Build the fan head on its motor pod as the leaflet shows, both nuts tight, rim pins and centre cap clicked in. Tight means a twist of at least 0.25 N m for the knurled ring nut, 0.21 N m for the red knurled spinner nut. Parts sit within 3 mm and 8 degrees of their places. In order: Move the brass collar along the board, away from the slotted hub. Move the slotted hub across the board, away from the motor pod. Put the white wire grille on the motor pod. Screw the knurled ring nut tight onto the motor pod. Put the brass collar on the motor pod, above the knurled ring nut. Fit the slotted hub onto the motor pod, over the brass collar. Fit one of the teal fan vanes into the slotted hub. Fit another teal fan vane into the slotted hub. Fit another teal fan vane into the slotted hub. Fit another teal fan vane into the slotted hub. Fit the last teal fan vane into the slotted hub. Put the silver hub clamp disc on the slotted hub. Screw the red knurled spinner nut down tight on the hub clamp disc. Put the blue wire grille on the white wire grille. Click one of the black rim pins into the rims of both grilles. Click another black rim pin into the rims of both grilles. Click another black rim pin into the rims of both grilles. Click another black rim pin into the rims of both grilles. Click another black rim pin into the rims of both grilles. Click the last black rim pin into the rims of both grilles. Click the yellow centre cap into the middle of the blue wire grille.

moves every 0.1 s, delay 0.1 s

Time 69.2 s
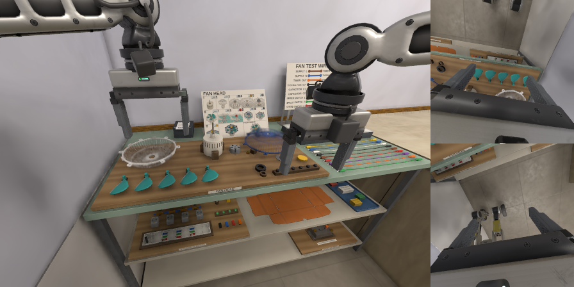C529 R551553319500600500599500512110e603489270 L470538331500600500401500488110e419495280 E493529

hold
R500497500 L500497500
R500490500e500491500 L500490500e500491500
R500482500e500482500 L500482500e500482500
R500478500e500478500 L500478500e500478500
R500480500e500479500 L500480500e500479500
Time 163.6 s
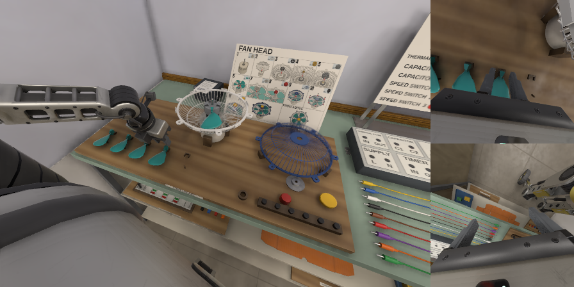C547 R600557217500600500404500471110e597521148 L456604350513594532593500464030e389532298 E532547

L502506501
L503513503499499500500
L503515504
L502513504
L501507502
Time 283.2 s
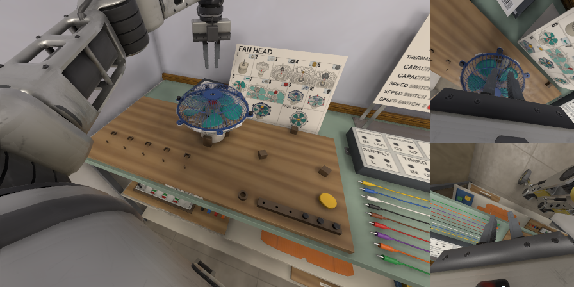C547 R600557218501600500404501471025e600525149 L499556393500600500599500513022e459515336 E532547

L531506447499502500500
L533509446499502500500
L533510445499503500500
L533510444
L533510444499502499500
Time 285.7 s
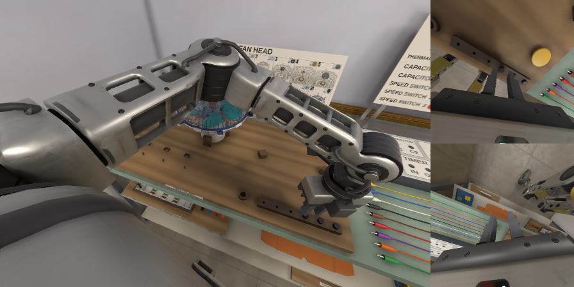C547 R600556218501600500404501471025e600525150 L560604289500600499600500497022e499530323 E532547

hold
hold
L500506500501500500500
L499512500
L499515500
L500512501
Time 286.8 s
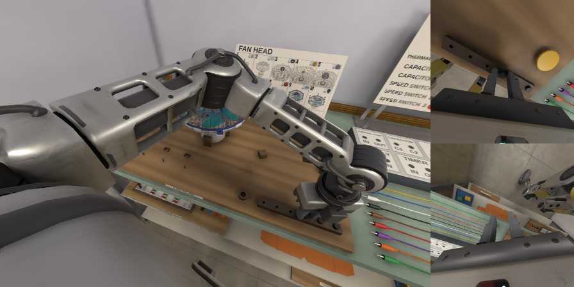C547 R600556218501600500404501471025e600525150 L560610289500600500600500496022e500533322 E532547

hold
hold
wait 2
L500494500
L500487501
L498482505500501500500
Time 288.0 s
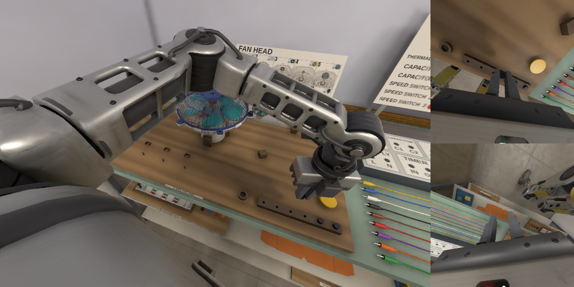C547 R600556218501600500404501471025e600525150 L556598300500600501599500486012e492527328 E532547

L481475554500513500500
L481475554500513500500
L481475554500513500500
L481475554500514501500
L482474554500514501500
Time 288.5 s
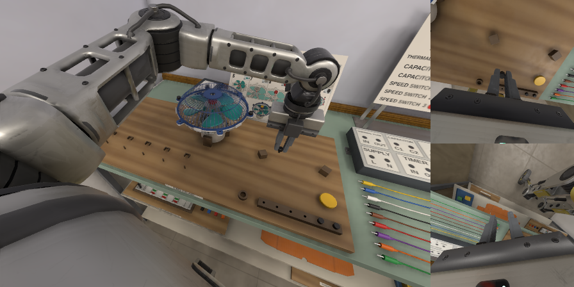C547 R600556218501600500404501471025e600525150 L546585329500600500593500463012e474521335 E532547

L482474554501513500500
L481475554501513500500
L481475553500514500500
L481475553500514500500
L481475553501513500500
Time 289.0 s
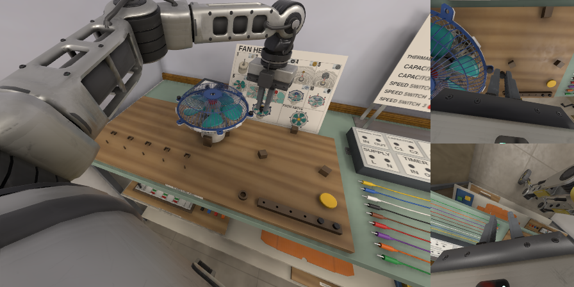C547 R600556218501600500404501471025e600525150 L536571358500600499581500441012e468518336 E532547

L483480549501512500500
L485484545501512500500
L487495540501510501500
L490513533501508501500
L493528523501506500500
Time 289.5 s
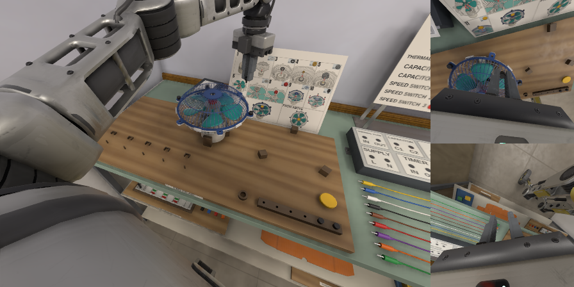C547 R600556218501600500404501471025e600525150 L527561384500600500567499426012e476516333 E532547

L496531512501504500500
L499524504
L500513501
hold
hold
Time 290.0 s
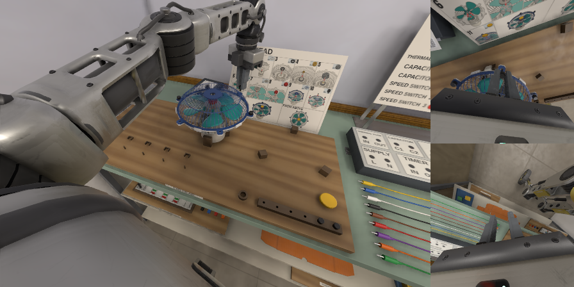C547 R600556218501600500404501471025e600525150 L525573390500600500562500422012e481522333 E532547

hold
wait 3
L500502500
L501504501
L500506501
L500507500
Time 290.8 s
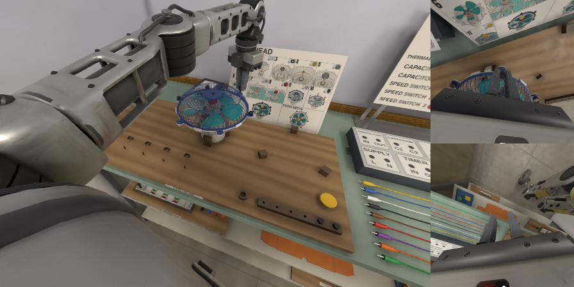C547 R600556218501600500404501471025e600525150 L525574390500600500562500422012e481523333 E532547

L500507500
L500506500
L501507501
L502509501499500500500
L502510502
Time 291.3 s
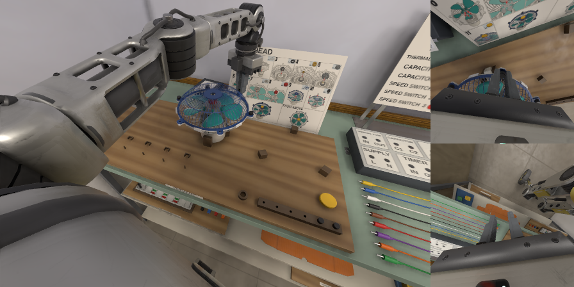C547 R600556218501600500404501471025e600525150 L525577390500600500562500422012e481524333 E532547

L503512501
L503513501
L502514500
L501513500
hold
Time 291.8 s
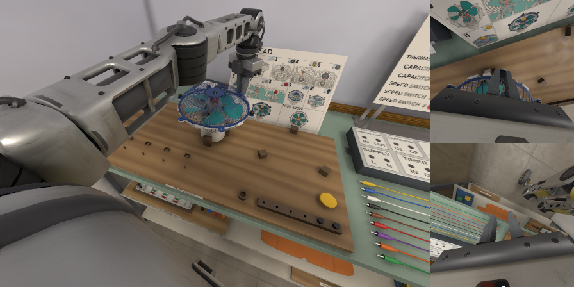C547 R600557218501600500404501471025e600525150 L526579392500600501562500422012e486526331 E532547

L500505499
L499500498
L498497497
L498496497
L500496498
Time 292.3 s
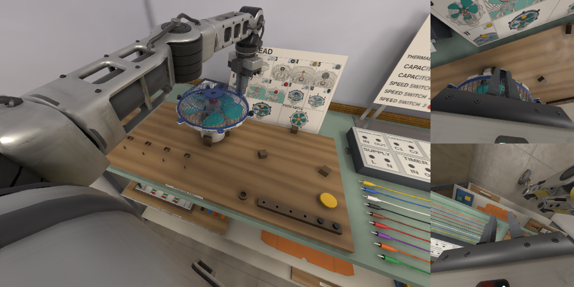C547 R600556218501600500404501471025e600525150 L525578391500600500562500422012e484526332 E532547

L501497499
hold
hold
L501497500500500499510
L501497500500500499507
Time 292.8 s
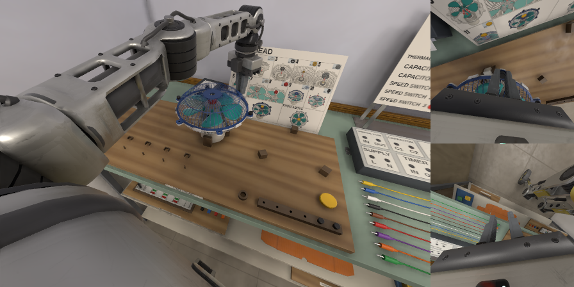C547 R600556218501600500404501471025e600525150 L525578390500600499562500422012e481525333 E532547

L501498500
hold
L500498500
L500487500
L501474497
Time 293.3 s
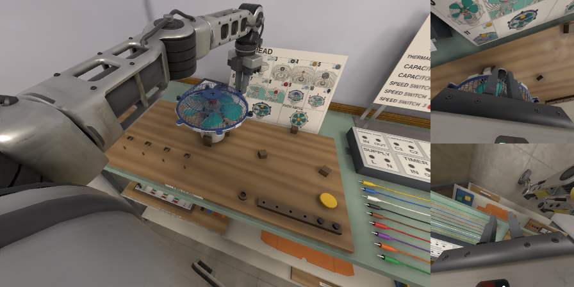C547 R600556218501600500404501471025e600525149 L525576390500600499562499422019e481525333 E532547

L506467487
L510470476500499500500
L514487465
L518504457500498501503
L521515451e485499503
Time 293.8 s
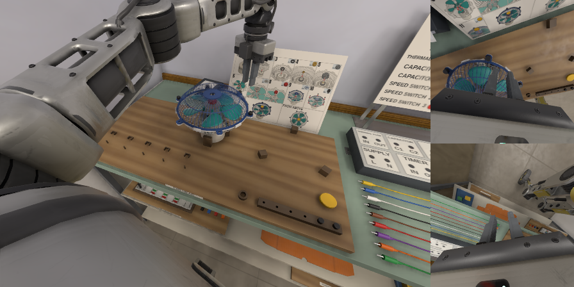C547 R600556218501600500404501471025e600525150 L530565378500600500563500422019e474517334 E532547

L523519446500498500500
L523521443
L523522443499498500500
L524521444499498500500
L524521443499498499500
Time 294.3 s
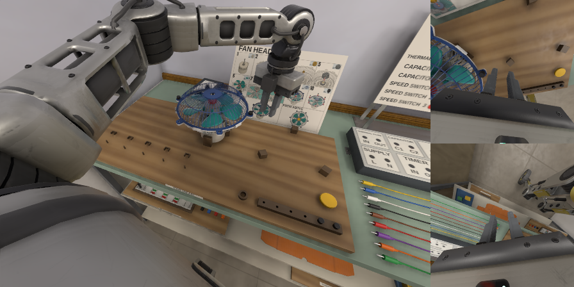C547 R600556218501600500404501471025e600525150 L542575349500600500566501425022e471518335 E532547

L524521443
L524521444500498500500
L524521444
L523521443499498500500
L523521444
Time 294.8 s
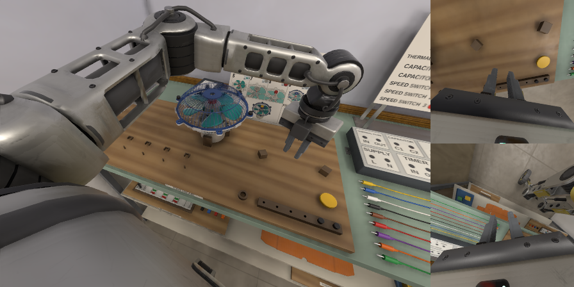C547 R600556218501600500404501471025e600525150 L554586319500600500568500427022e482522332 E532547

L523521444500498500500
L523521444500498500500e536506478
L523521446e536508475
L518522458500499500500
L510524475
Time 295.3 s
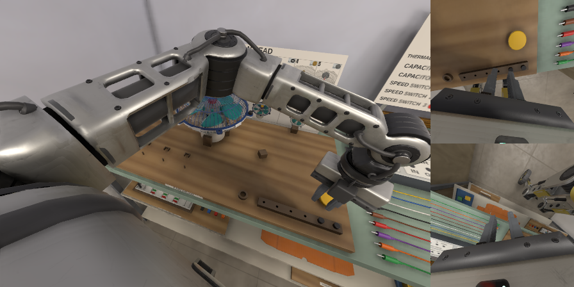C547 R600556218501600500404501471025e600525150 L566598289499600500570500429022e501527321 E532547

L504519490
hold
hold
L500500500
L500500500
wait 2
L500506500500499499500
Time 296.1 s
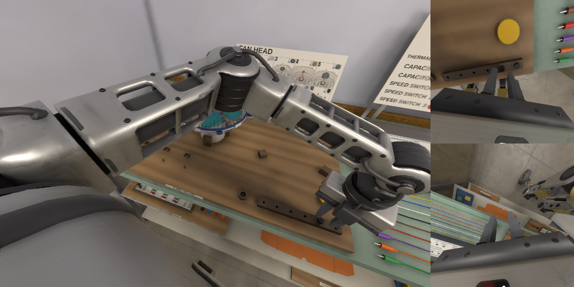C547 R600556218501600500404501471025e600525150 L568604285500600500571500429022e506531317 E532547

L499513500
L499515501
L500512500
L500507500
hold
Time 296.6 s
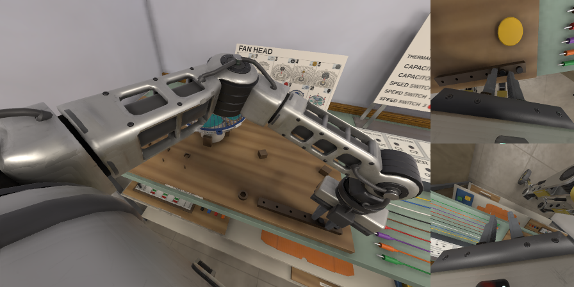C547 R600556218501600500404501471025e600525150 L568609285500600500571500430022e506534317 E532547

hold
L500500500500500500478
hold
hold
hold
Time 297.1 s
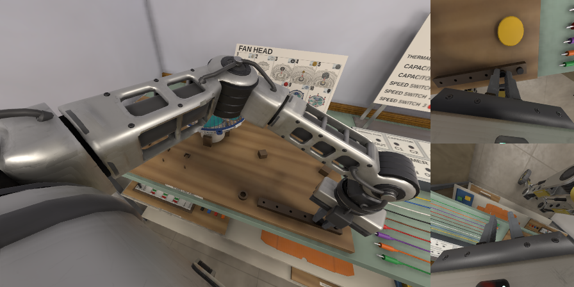C547 R600556218501600500404501471025e600525150 L568610285500600500571500430013e506534317 E532547

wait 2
L500494500
L499487500
L494482504
L487480508
L473478518499501500500
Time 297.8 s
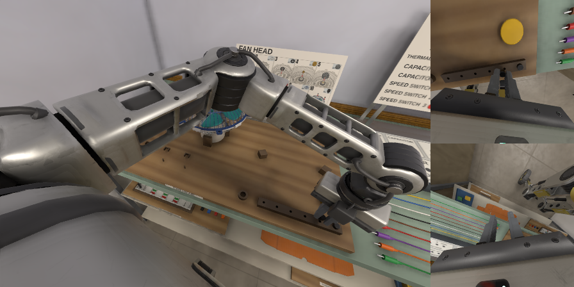C547 R600556218501600500404501471025e600525150 L566604286501600500571500430013e505532318 E532547

L460477527499502500500
L452476532500502500500
L449476533500502501500
L448476533
L448476534500502501500
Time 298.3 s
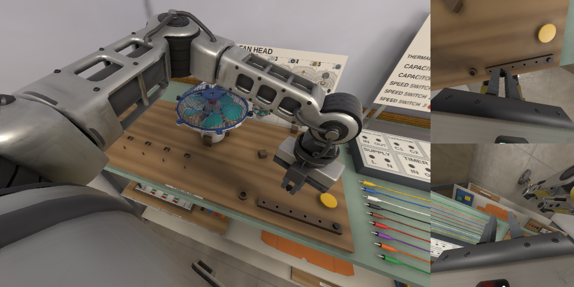C547 R600556218501600500404501471025e600525150 L544591301501600500569499428013e483523332 E532547

L449475534500502501500
L449475533500502501500
L448475533500502501500
L448475534e437492493
L448475534500502501500e440494488
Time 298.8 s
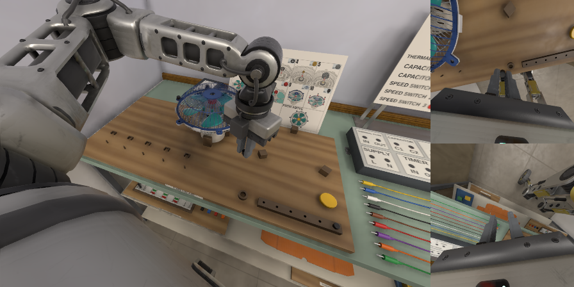C547 R600556218501600500404501471025e600525150 L516578319501600500567499426013e449517336 E532547

L449476534e443498484
L449476534500502501500
L448476534
L448477535500502501500
L449483533
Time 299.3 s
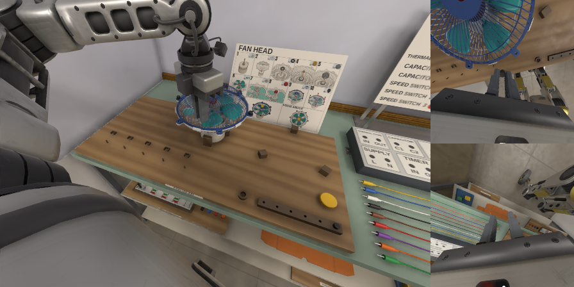C547 R600556218501600500404501471025e600525150 L489565337501600500565499424013e420517328 E532547

L457501528500501500500
L469521521500501500500
L482531512500501501500
L493529505
L499517501
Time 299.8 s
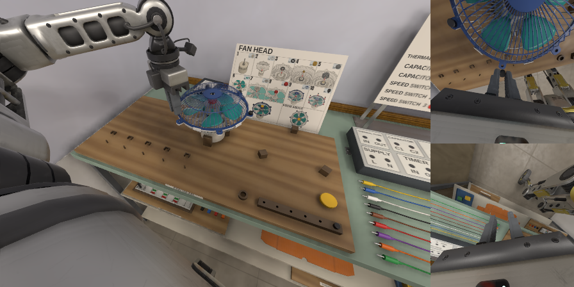C547 R600556218501600500404501471025e600525150 L472571348501600499563499422013e407523320 E532547

L500506500
hold
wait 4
L501500501
L502501501
L502503500
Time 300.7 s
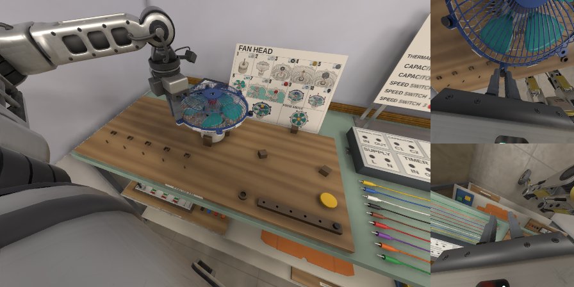C547 R600556218501600500404501471025e600525150 L472574348501600500563499422013e406524320 E532547

L501505500
L500507500
L500507500
L500507500
L499508499
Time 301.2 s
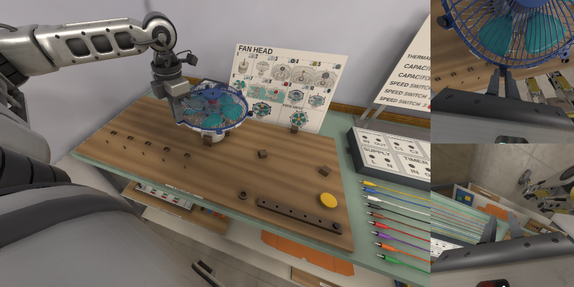C547 R600556218501600500404501471025e600525150 L473576348500600500563500422013e407525320 E532547

L498509498
L498510498
L498511499
L498511498
L498510498
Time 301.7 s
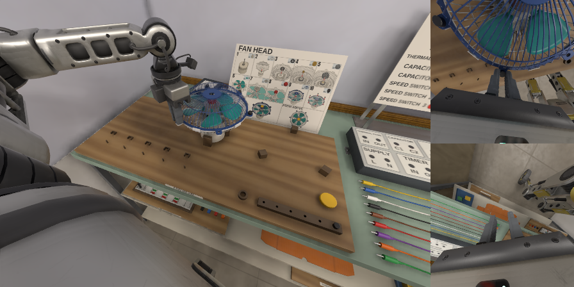C547 R600556218501600500404501471025e600525150 L472578348501600500563500422013e406525319 E532547

hold
L499506499
L500502500
L501500501
L502498502e505493503
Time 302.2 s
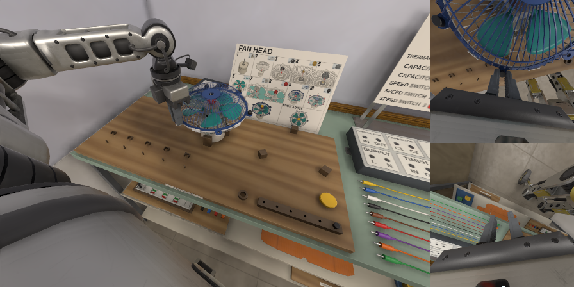C547 R600556218501600500404501471025e600525150 L472578348501600500563500422013e406525319 E532547

L501497501e503494502
L500497500
hold
hold
L500497500500500500510
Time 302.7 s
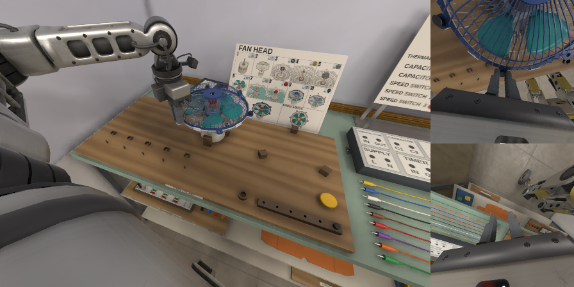C547 R600556218501600500404501471025e600525149 L473578348501600500563499422013e406524320 E532547

L500498500500500500507
hold
hold
L500493500
L500479499
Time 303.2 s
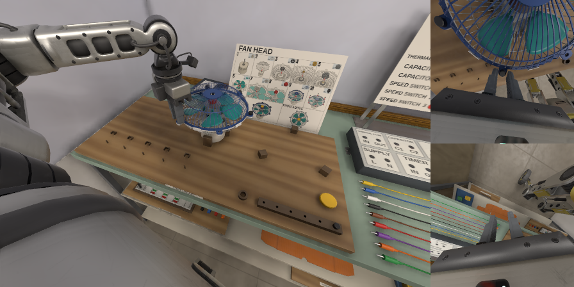C547 R600556218501600500404501471025e600525150 L473577348500600500563499422020e407524320 E532547

L502466498500501500500
L505459497500503500500
L516463491500509500500
L530477481500517501500
L542495473500523501509
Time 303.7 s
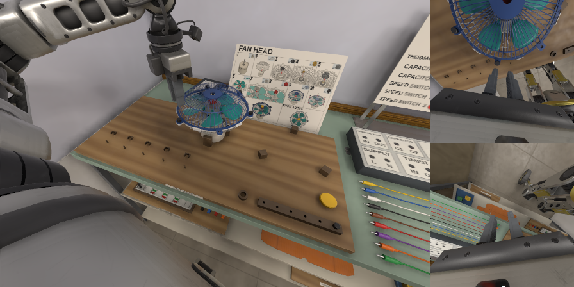C547 R600556218501600500404501471025e600525150 L478559345501600500555499417020e409520322 E532547

L549512469500526500500e534489519
L551523468500527500500e540492520
L551526467500528500500e545497520
L552526467499528499500e550500518
L552526467499528499500e554502515
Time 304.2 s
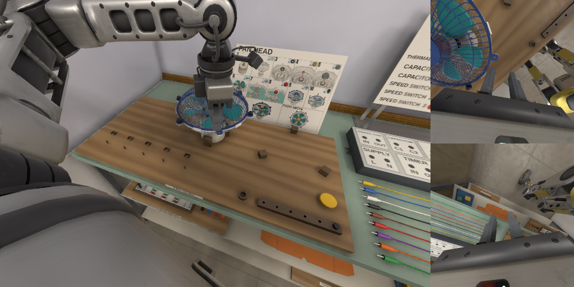C547 R600557218501600500404501471025e600525150 L504568328499600500509500400029e429515332 E532547

L552526468500528499500e558504511
L552526468500528499500
L552526468500528499500
L552526467500528499500
L552526467500528499500
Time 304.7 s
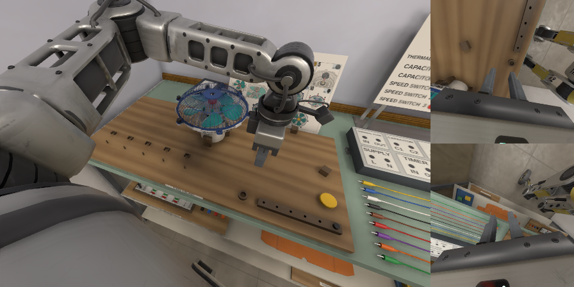C547 R600556218501600500404501471025e600525150 L531581311499600500458500409029e461518337 E532547

L552526468500528499500
L552526468500528499500
L552526468500528499500
L552526468500527499500
L551525469500527499500
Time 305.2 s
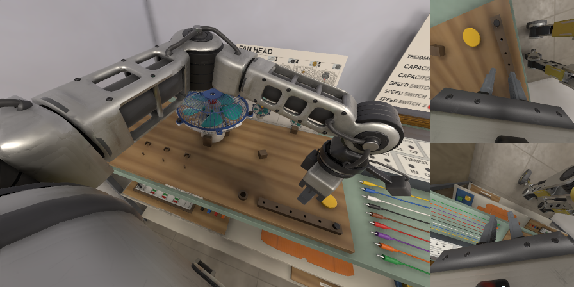C547 R600556218501600500404501471025e600525150 L559595293500600500419499442029e493527327 E532547

L545522473501524499500
L535517480501519499500
L522511488500512499500
hold
L502502501
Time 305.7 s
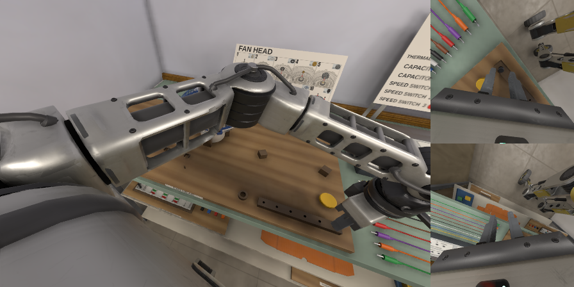C547 R600556218501600500404501470025e600525150 L577604281500600500404499472029e512535311 E532547

hold
hold
L500500500
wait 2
L500506501
L500513501
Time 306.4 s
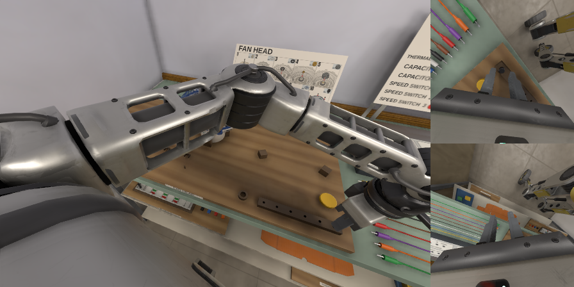C547 R600556218501600500404501471025e600525150 L577605282500600500404500472029e512536311 E532547

L500515500
L500512500
L500507500
hold
hold
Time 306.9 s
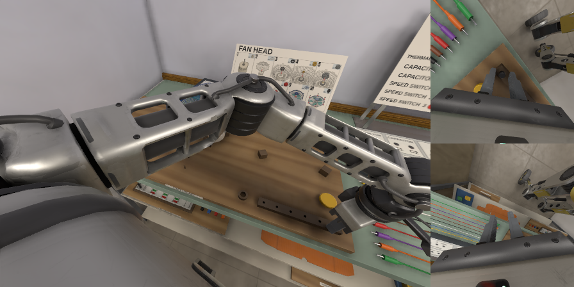C547 R600556218501600500404501471025e600525150 L577610282500600500404500472029e512538310 E532547

L500500500500500500471
hold
hold
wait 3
L500494500
L499487501
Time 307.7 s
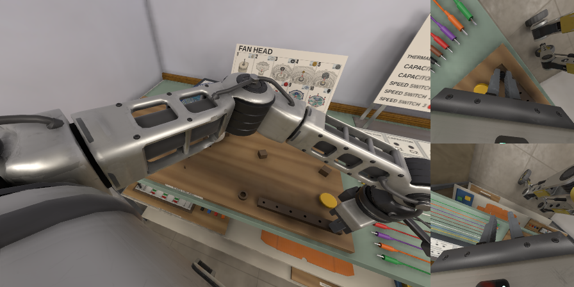C547 R600556218501600500404501471025e600525150 L577610282500600500404500472012e512538310 E532547

L495483504
L489482508500501500500
L477481517
L465481526500502500500
L457481532500502501500
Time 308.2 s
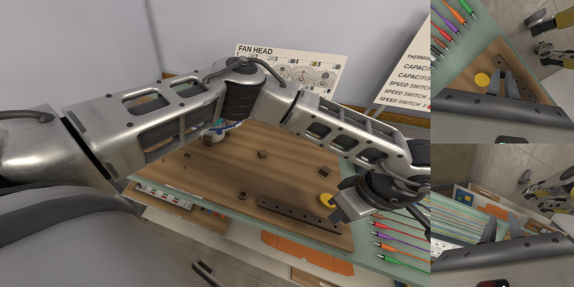C547 R600557218501600500404501471025e600525150 L572601286501600500404501473012e507533316 E532547

L454480534500502501500e455480531
L454479534500502501500e453481527
L454479534500502501500
L453479535500503501500
L453480535
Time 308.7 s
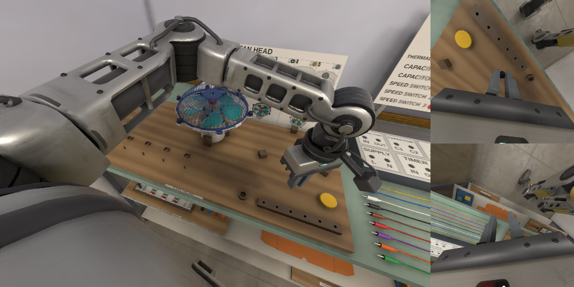C547 R600556218501600500404501471025e600525150 L548590303501600500403501477012e483524332 E532547

L454480534500502501500
L454480534500502501500
L453479535500503501500
L453479535
L455480534500502500500
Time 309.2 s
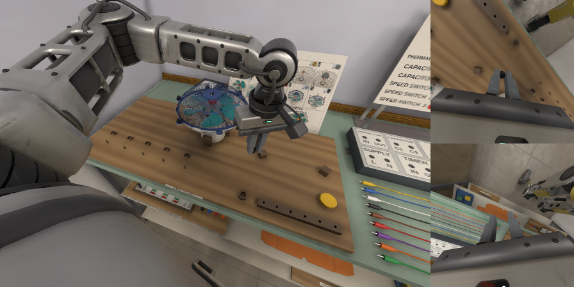C547 R600556218501600500404501471025e600525149 L523579322500600501402501481012e453520337 E532547

L458482531500502500500e455494490
L468492523500502501500e469498492
L481501515
L491504507
hold
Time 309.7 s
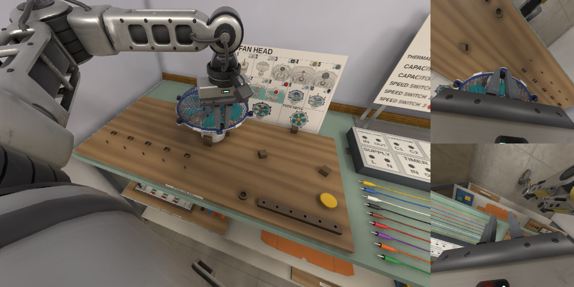C547 R600556218501600500404501471025e600525150 L505573336501600500401501484012e433519334 E532547

L500501500
hold
hold
hold
hold
L500502500
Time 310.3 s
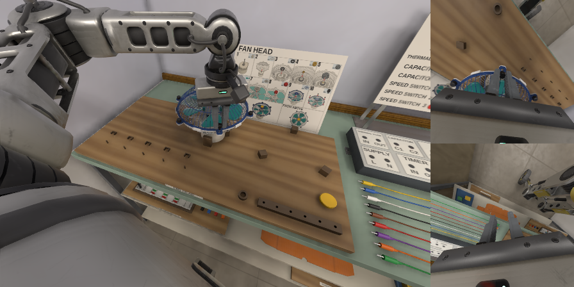C547 R600556218501600500404501471025e600525150 L504574336500600500401500484012e432519333 E532547

L500504501
L499506501499500500500
L499506500
L500507500
L500507500
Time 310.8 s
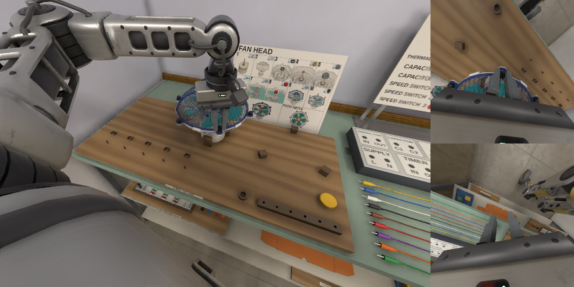C547 R600556218501600500404501471025e600525150 L504576337500600500401500484012e432520333 E532547

L500508499
L501508498
L501509498
L500510498
L499511499
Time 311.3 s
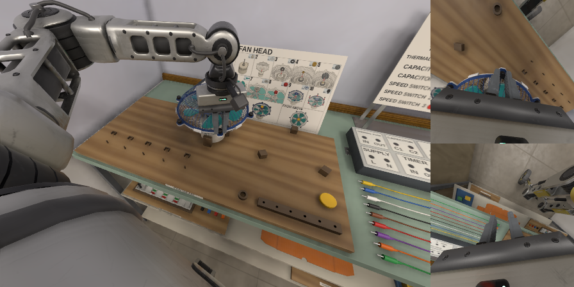C547 R600557218501600500404501471025e600525150 L504578336500600500401500484012e432521334 E532547

L499511499
L499509499
L499509499
L499506500
L499502501
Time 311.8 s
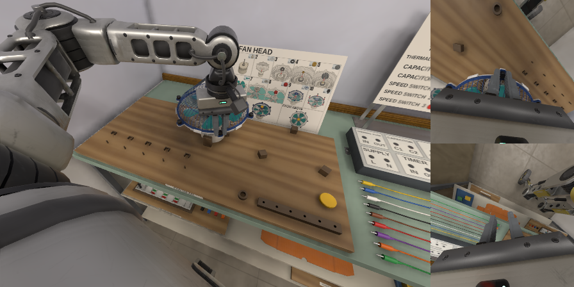C547 R600557218501600500404501471025e600525150 L504579336501600500401501484012e432522334 E532547

L499499503
L499497504
L499497502
L500498500
hold
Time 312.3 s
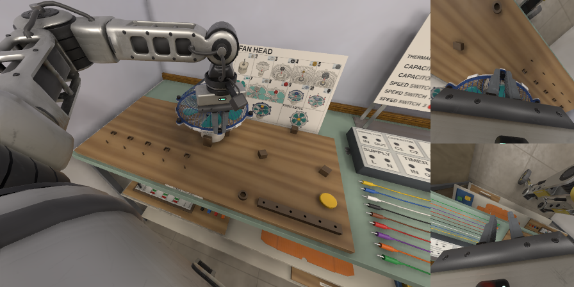C547 R600556218501600500404501471025e600525149 L504578336500600499401500484012e432521334 E532547

hold
L500498500500500500510
L500498500500500500507
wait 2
L500494500
L501482499
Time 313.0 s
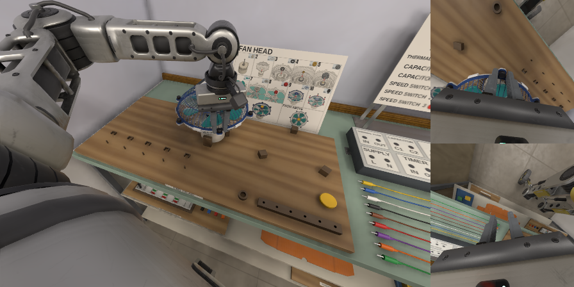C547 R600556218501600500404501471025e600525150 L504578336500600499401500484019e432521334 E532547

L511481495
L527492487e527491506
L541507481e541493508
L547518478e548501508
L549523477500500500540e552507506
